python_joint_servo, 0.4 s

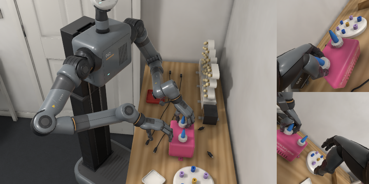R joints 11 74 -48 137 1 -41 60, 479 -140 230, 33 7 -94, 82 48 32, 75, tips 16 1 123, 28 92 124, 6 92 125, -17 92 121. L joints 9 30 -47 116 -3 -78 57, 487 93 121, -1 1 -100, -100 -1 1, 35, tips 15 -22 123, 26 -74 124, 6 -73 124, -14 -68 121. Torso joints 771. Base. Camera 889 -937 1284, -42 63 -66, 83 56 0
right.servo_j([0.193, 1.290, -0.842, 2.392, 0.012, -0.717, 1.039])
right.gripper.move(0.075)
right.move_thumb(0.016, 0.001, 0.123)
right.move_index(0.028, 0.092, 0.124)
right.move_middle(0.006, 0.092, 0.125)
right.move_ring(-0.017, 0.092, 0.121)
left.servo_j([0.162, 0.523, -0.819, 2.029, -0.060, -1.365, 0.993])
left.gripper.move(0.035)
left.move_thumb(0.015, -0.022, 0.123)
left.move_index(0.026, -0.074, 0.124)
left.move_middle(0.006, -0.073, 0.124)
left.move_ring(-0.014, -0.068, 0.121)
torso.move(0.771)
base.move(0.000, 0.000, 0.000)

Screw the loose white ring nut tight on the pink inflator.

right.servo_j([0.189, 1.293, -0.839, 2.390, 0.012, -0.711, 1.040])
right.move_thumb(0.017, 0.001, 0.123)
right.move_index(0.027, 0.092, 0.124)
right.move_ring(-0.016, 0.092, 0.121)
left.servo_j([0.319, 0.846, -0.844, 2.069, 0.628, -0.946, 0.267])
left.gripper.move(0.021)
left.move_thumb(0.021, -0.054, 0.112)
left.move_index(0.024, -0.053, 0.119)
left.move_middle(0.006, -0.062, 0.121)
left.move_ring(-0.015, -0.067, 0.121)
